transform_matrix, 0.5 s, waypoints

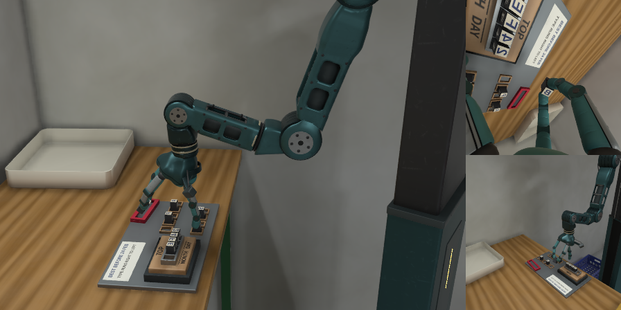R 457 216 134, 52 29 -81, 71 38 59, 83, tips 0 -115 131, 15 9 156, -15 8 156. Base. Camera -364 1090 780, 51 -76 -41, -83 -56 -1
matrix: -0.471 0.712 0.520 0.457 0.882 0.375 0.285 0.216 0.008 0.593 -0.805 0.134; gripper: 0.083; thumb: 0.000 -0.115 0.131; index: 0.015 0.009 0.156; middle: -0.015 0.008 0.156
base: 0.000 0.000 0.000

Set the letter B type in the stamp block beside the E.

matrix: 0.308 0.907 0.289 0.410 0.894 -0.379 0.238 0.268 0.325 0.185 -0.927 0.127; gripper: 0.068; thumb: 0.000 -0.116 0.131; index: 0.005 0.003 0.152; middle: -0.006 0.004 0.153
